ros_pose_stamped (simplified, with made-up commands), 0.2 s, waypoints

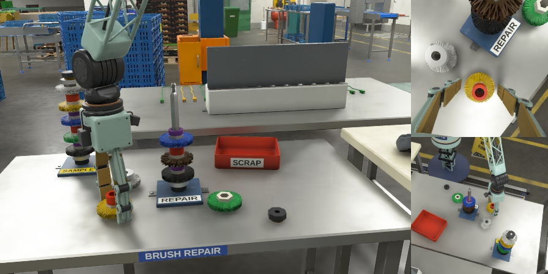R 699 603 27, 0 0 -100, -90 -44 0, 112. Camera -149 468 505, 93 -10 -35, -12 -99 -2
pose: {position: {x: 0.6991, y: 0.6033, z: 0.0267}, orientation: {x: 0.848, y: -0.530, z: 0.000, w: 0.000}}
gripper: {position: 0.1117}

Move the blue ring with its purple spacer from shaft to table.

pose: {position: {x: 0.7018, y: 0.5969, z: 0.0507}, orientation: {x: 0.855, y: -0.518, z: 0.000, w: 0.000}}
